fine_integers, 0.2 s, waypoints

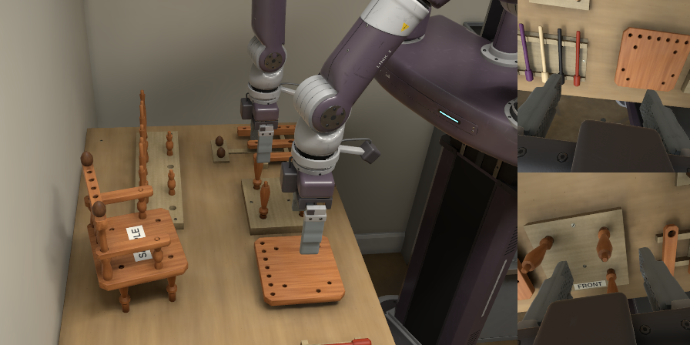R 334 -250 140, 0 0 -100, -39 -92 0, 76. L 483 105 259, 0 0 -100, -47 -88 0, 90. Base. Camera 970 667 925, -45 -65 -61, -84 53 6
33446,-24977,14039,-30782,6241,5,7581,48277,10549,25865,-30492,7547,0,9000,0,0,0

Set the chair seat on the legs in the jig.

33686,-23043,14955,-31221,3373,29,9400,47671,10535,23316,-29232,11498,15,9000,3,-1,6
